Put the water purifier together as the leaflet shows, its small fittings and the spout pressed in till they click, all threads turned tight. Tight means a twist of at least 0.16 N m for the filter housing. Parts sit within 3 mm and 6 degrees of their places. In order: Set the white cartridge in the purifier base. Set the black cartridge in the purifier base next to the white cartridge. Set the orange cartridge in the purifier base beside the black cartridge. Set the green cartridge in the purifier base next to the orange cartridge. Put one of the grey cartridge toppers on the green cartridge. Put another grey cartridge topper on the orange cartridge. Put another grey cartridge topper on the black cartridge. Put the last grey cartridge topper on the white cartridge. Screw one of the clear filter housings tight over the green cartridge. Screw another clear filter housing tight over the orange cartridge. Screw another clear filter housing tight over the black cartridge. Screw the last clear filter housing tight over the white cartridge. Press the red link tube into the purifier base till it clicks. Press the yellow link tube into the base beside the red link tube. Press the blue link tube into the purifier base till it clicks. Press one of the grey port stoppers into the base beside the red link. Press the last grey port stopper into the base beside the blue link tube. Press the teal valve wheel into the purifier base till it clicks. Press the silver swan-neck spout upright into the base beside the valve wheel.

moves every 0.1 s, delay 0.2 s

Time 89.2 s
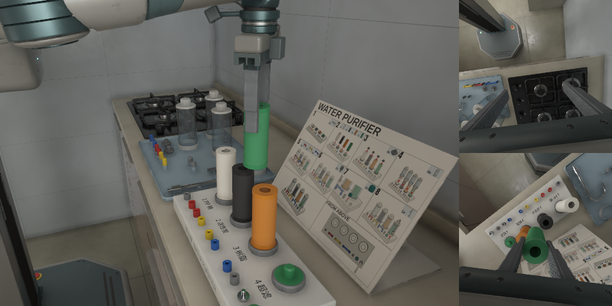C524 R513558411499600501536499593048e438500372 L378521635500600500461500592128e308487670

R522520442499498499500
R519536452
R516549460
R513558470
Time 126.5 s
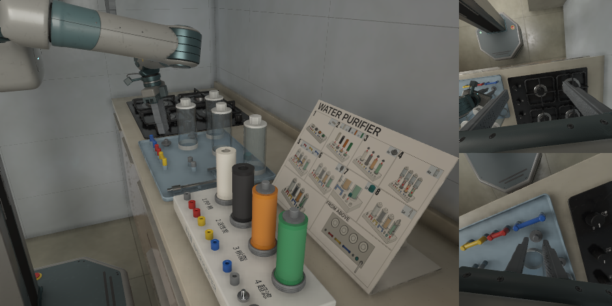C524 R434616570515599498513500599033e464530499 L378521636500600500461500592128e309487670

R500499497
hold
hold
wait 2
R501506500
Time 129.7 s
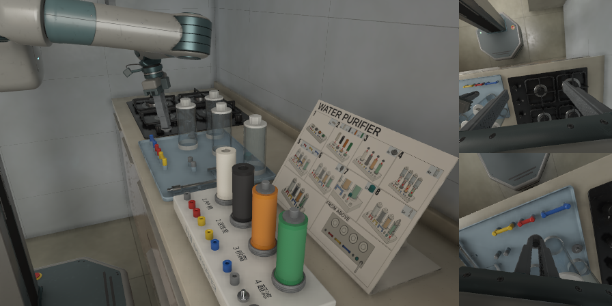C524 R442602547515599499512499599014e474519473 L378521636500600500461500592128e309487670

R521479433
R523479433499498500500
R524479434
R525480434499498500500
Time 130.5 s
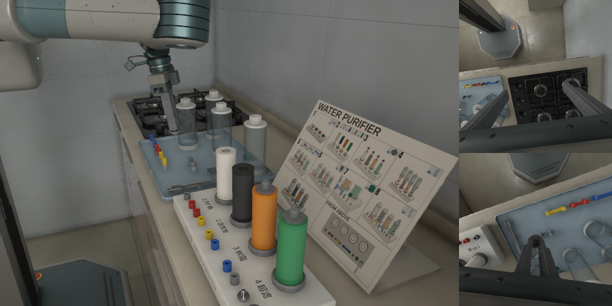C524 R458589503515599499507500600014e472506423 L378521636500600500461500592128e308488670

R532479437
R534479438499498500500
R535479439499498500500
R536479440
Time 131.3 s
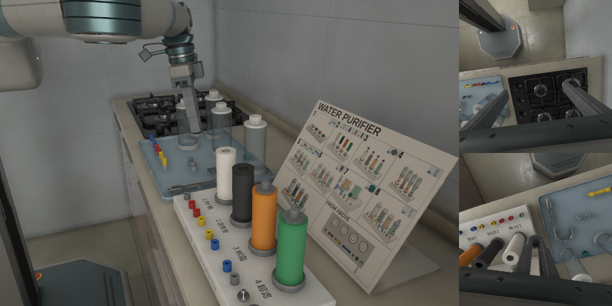C524 R480576464515599500503500600014e449500382 L378521635500600500461500592128e309488670

R540480443500498500500
R540480444
R539483447
R536488451499499499500
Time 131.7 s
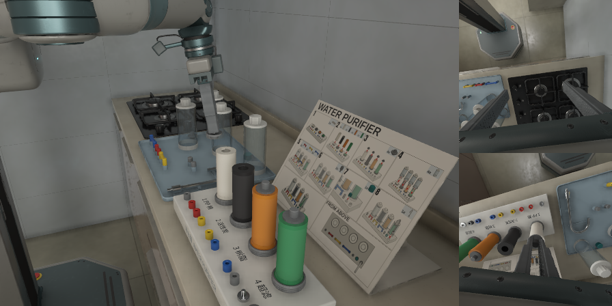C524 R491570448515599500501499600014e439500373 L378521635500600500461500592128e309488670

R529501461499499499500
R521514471
R512523482
R507525490
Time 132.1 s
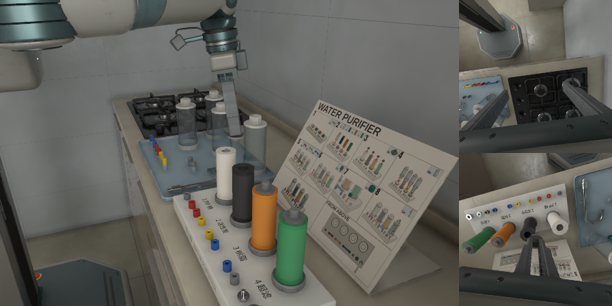C524 R503568433515599500500500600014e435501370 L378521635500600500461500592128e309488670

R502518496
hold
R499503500
hold
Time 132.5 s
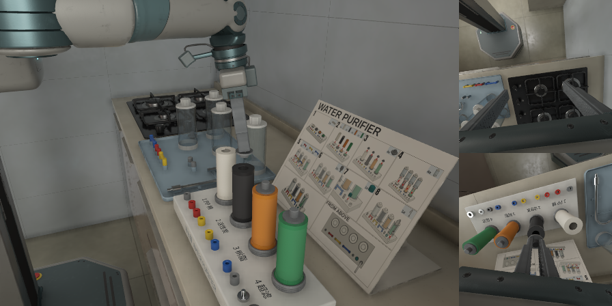C524 R505575430515599500500500600014e435503370 L379521635500600500461500592128e309488670

hold
hold
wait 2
R499498501
hold
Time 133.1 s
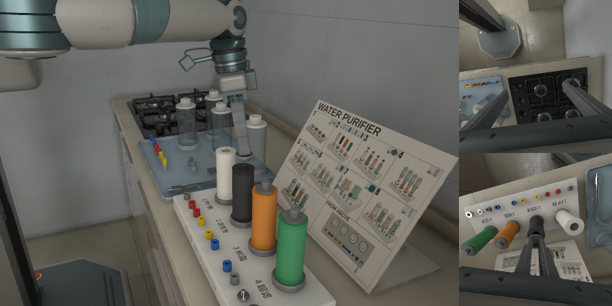C524 R505576430515599500500500600014e435503370 L378521635500600500461500592128e309488670

hold
R498504501
R497509501
R497514500
R498514500
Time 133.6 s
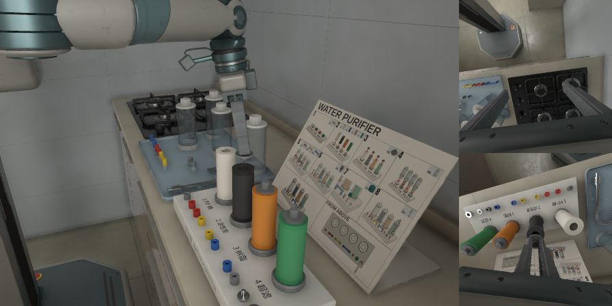C524 R505577431515599500500500600014e435503370 L378521635500600500461500592128e309488670

R499513500
R499512500
R499510500
R499509500
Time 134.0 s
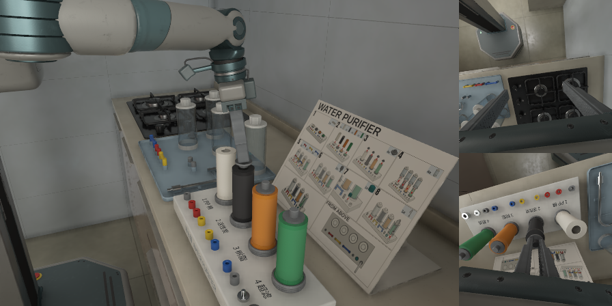C524 R505581431515599500500500600014e436504370 L378521635500600500461500592128e309488670

hold
hold
hold
R499501500500500500516
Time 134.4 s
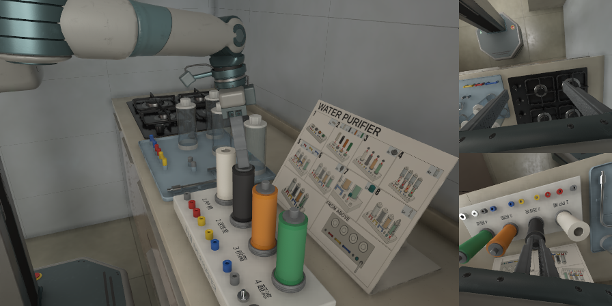C524 R505583431515599500500500600014e436504370 L378521635500600500461500592128e309488670

hold
hold
hold
hold
hold
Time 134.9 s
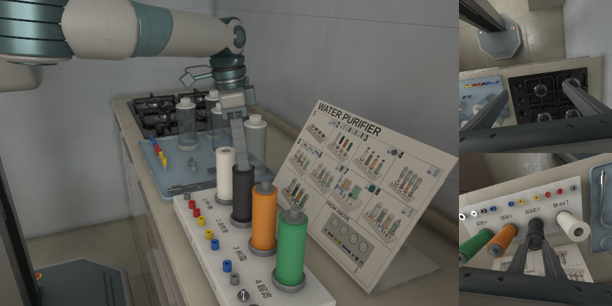C524 R505584431515599500500500600030e436505370 L379521635500600500461500592128e309488670

R499488500
R498476501
R497465506
R495460513500500500503e504487504
R491466526500502500500
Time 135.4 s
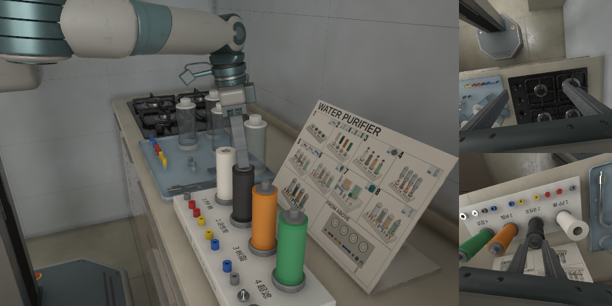C524 R505580431515599500500500600030e435504370 L379521635500600500461500592128e309488670

R488476539500504500500
R484488552500506500500
R481496561500508500500
R479500566500510500500
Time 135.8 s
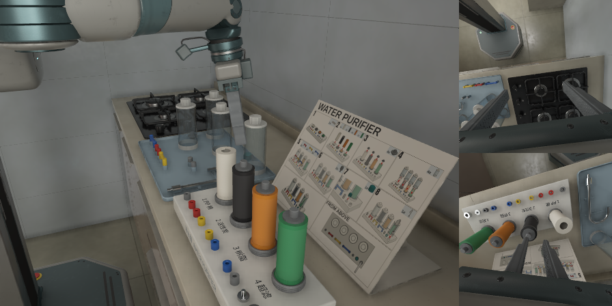C524 R502570439515599500502500600033e440500374 L378521635500600500461500592128e309488670

R479502568500511500500e539491542
R479502568501511501500
R479502568501511501500
R478502568501511500500
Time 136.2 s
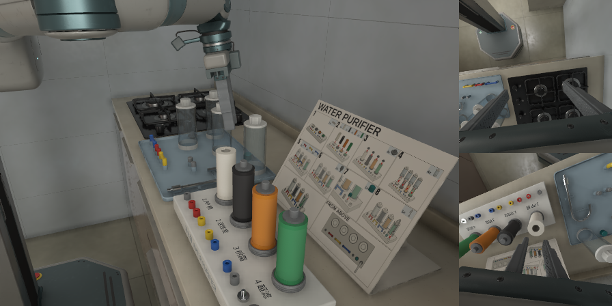C524 R496570460515599497513501599033e452497386 L379521635500600500461500592128e309488670

R478503569501511500500
R478502569501511500500e535495564
R478503569500512500500e533494568
R478503568500512500500e529493568
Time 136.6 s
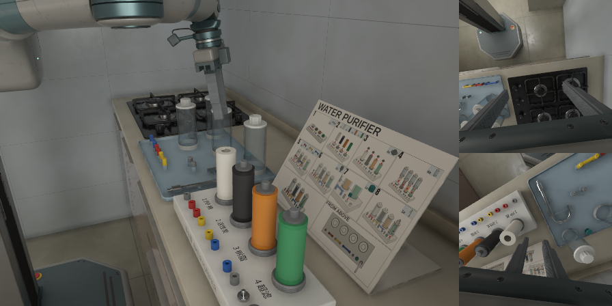C524 R490571482515599496525500597033e464496404 L378521635500600500461500592128e309488670

R478503568500511500500
R478502568501511500500
R478502568501511500500
R479502568501511500500
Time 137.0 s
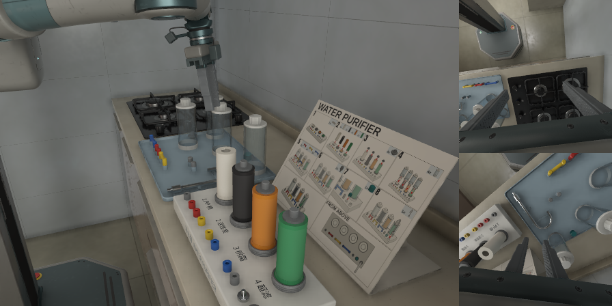C524 R482572507514599493538501592033e473494427 L378521636500600500461500592128e309488670

R479503568501511500500
R478503568501511500500e505501575
R478503567501511500500
R478502567501511500500
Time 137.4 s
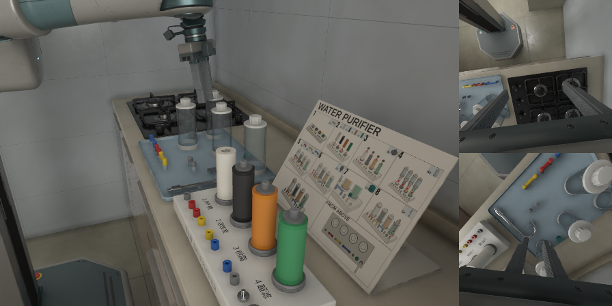C524 R476573529513599492550501587033e476495450 L378521636500600500461500592128e309488670

R479502567501511500500
R479502567501511500500
R479502567501511499500
R478503568501511499500
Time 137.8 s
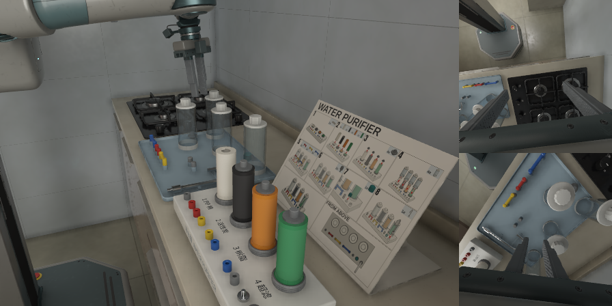C524 R470574548512599491559501581033e475496473 L378521636500600500461500592128e309488670

R478504567501511499500
R480510562501510500500
R482518556501509500500
R486533544501507500500
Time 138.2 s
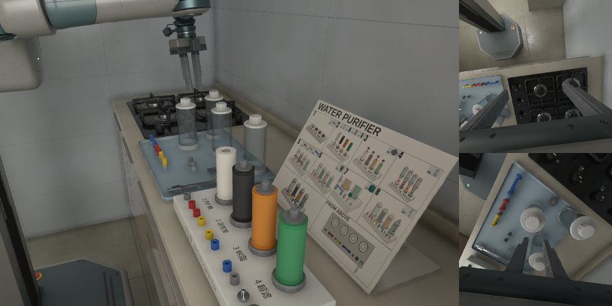C524 R463576572511599489569501572033e468498496 L378521636500600500461500592128e309488670

R489547534
R492559523501502499500
R494565517
R496565512
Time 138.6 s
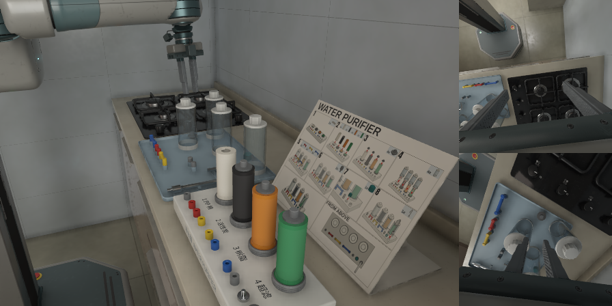C524 R459589585509599489574501567033e462507509 L378521636500600500461500592128e309487670

R497562509
R497551506
R498539503
R499522502
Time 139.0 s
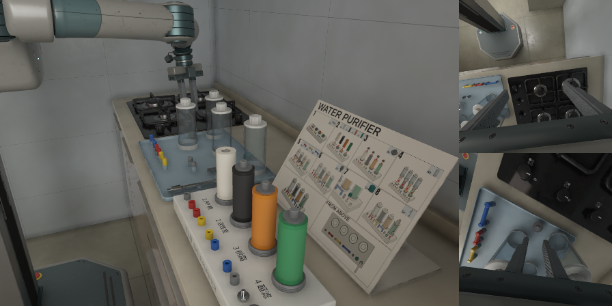C524 R458607589510599489574500567033e458520514 L378521636500600500461500592128e309487670

R499511500
hold
hold
hold
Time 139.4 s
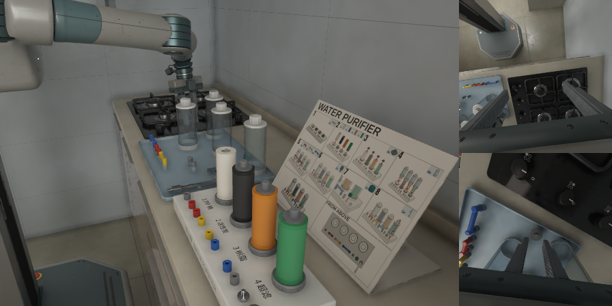C524 R458615590510599489574500567033e456524515 L378521636500600500461500592128e309487670

hold
hold
hold
R500499498
R500499497
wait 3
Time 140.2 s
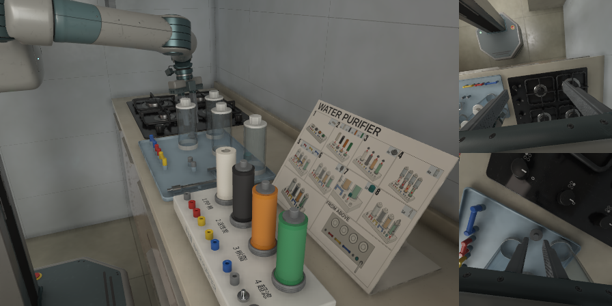C524 R458615590510599489574500567033e457524515 L378521636500600500461500592128e309487670

R499498499
hold
R499502499
R499510500
R499518500
R499524500
